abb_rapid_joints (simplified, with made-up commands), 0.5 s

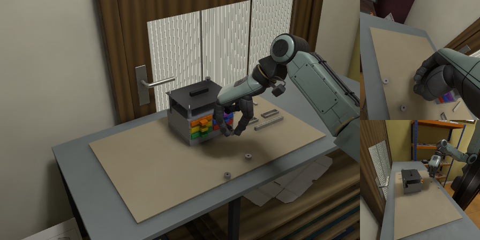R joints -7 -9 122 27 -87 -43, 436 148 118, 0 0 -100, 58 82 0, 7, tips 20 44 147, 30 70 149, 8 70 149, -13 52 68. Torso joints 828. Base. Camera -287 491 654, 82 -22 -53, -29 -95 -6
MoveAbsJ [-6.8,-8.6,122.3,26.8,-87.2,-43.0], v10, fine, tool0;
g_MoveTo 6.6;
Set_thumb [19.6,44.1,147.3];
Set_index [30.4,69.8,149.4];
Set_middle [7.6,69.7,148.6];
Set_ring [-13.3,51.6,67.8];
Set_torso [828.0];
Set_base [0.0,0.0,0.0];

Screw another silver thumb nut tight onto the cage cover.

MoveAbsJ [-8.6,13.1,107.6,36.7,-105.3,-58.9], v300, fine, tool0;
g_MoveTo 0.0;
Set_thumb [21.5,62.0,141.3];
Set_index [28.2,58.4,145.1];
Set_middle [7.7,62.2,145.8];
Set_ring [-13.3,50.9,67.7];
Set_base [-0.1,0.0,0.0];
